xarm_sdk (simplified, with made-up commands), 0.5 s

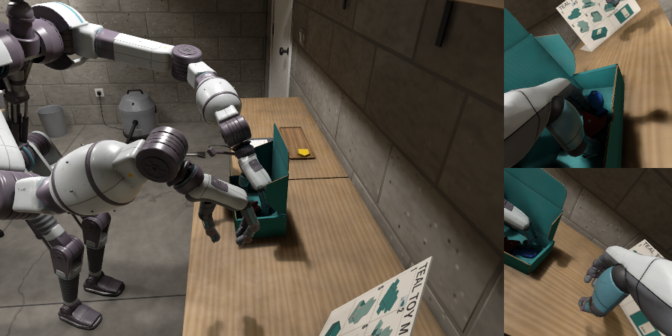R 909 -393 1029, 1 -1 -100, 94 34 1, 35, tips 22 30 153, 30 86 154, 5 85 154. L 900 -90 883, 1 -1 -100, -86 52 -2, 70, tips 21 -9 153, 30 -102 154, 6 -96 155. Base. Camera 1114 -966 1568, -22 83 -51, 97 26 1
right.set_servo_cartesian([909.3, -393.1, 1029.0, 179.6, 1.0, 109.6])
right.set_gripper_position(249)
right.move_thumb(21.8, 30.4, 153.1)
right.move_index(29.6, 85.9, 154.5)
right.move_middle(5.4, 85.4, 154.0)
left.set_servo_cartesian([899.7, -90.5, 883.1, -179.0, -0.1, -121.1])
left.set_gripper_position(497)
left.move_thumb(21.1, -9.0, 152.5)
left.move_index(29.9, -101.6, 154.5)
left.move_middle(5.7, -96.5, 154.5)
base.move(0.0, 0.0, 0.0)

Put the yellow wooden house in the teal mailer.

right.move_thumb(21.6, 30.0, 153.1)
right.move_index(29.6, 85.8, 154.5)
right.move_middle(5.4, 84.8, 153.9)
left.set_servo_cartesian([899.1, -90.7, 901.5, -178.2, -0.2, -121.2])
left.set_gripper_position(430)
left.move_thumb(21.1, -17.2, 153.1)
left.move_index(29.9, -97.5, 154.5)
left.move_middle(5.8, -96.9, 154.6)
